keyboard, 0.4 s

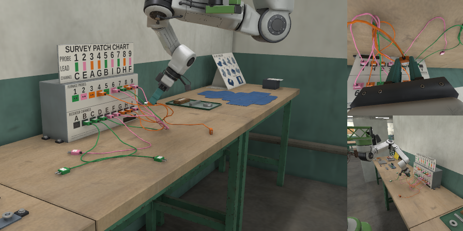R -80 290 1429, -57 82 3, -4 0 -100, 24. Base. Camera 449, 1 24 97, 100 -2 0

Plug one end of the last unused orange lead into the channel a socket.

> f38 x10
